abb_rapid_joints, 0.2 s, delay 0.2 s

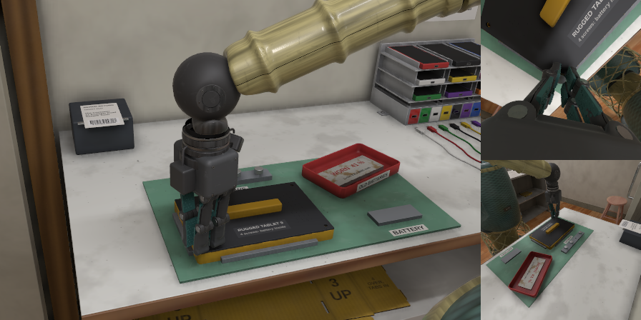R joints 131 15 63 113 -56 -65 149, 569 109 50, 0 0 -100, -93 -37 0, 13. Torso joints 394. Camera -31 285 513, 82 -31 -47, -33 -94 5
MoveAbsJ [131.0,15.0,63.2,112.9,-55.8,-64.9,148.8], vmax, fine, tool0;
g_MoveTo 12.8;
Set_torso [394.0];

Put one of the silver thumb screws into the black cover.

MoveAbsJ [129.9,15.5,64.3,112.9,-56.9,-66.0,142.3], vmax, fine, tool0;
g_MoveTo 28.0;
Set_torso [392.6];
